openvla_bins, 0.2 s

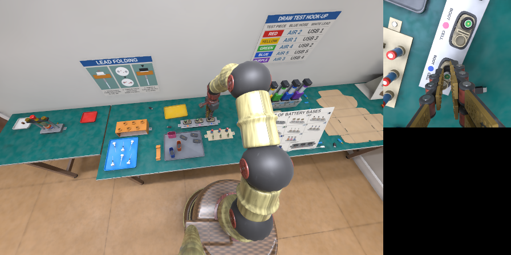R 128 -83 1039, 0 51 86, -50 -75 44, 10. Base. Camera 930, 0 -51 -86

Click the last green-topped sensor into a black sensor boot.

127 128 129 128 128 128 0 128 128 128
